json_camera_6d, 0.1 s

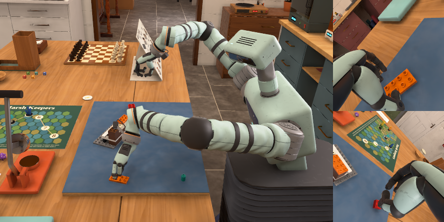R -96 -143 1326, -3 87 50, -99 -10 12, 0, tips 15 31 90, 15 48 92, 5 36 62. L -163 216 1083, -15 85 51, 26 -47 85, 27, tips 13 -12 91, 13 -67 92, 5 -36 62. Base. Camera 775, 3 -87 -50
{"right": {"position": [-0.096, -0.143, 1.326], "rotation": [-0.152, 0.486, -0.861, -0.988, -0.101, 0.118], "gripper": 0.000, "thumb": [0.015, 0.031, 0.090], "index": [0.015, 0.048, 0.092], "middle": [0.005, 0.036, 0.062]}, "left": {"position": [-0.163, 0.216, 1.083], "rotation": [-0.954, -0.258, 0.150, 0.259, -0.468, 0.845], "gripper": 0.027, "thumb": [0.013, -0.012, 0.091], "index": [0.013, -0.067, 0.092], "middle": [0.005, -0.036, 0.062]}, "base": [0.000, 0.000, 0.000]}

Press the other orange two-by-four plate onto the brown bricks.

{"right": {"position": [-0.096, -0.143, 1.326], "rotation": [-0.152, 0.487, -0.860, -0.988, -0.101, 0.118], "gripper": 0.000, "thumb": [0.015, 0.031, 0.090], "index": [0.016, 0.048, 0.092], "middle": [0.005, 0.037, 0.063]}, "left": {"position": [-0.163, 0.222, 1.087], "rotation": [-0.954, -0.258, 0.150, 0.259, -0.467, 0.845], "gripper": 0.028, "thumb": [0.013, -0.012, 0.091], "index": [0.013, -0.067, 0.091], "middle": [0.005, -0.036, 0.062]}, "base": [0.000, 0.000, 0.000]}
